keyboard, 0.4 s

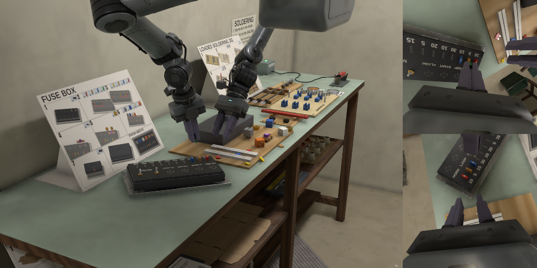R 67 545 1582, -36 79 -49, -83 -3 56, 31. L -18 525 1500, 21 97 15, 89 -25 37, 5. Base. Camera 649, 0 33 95, 100 -1 0

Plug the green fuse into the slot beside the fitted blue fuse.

R> a4 f34 w20 i1 q16 l3 L> a24 f28 s12 k7 e5 j11 x5
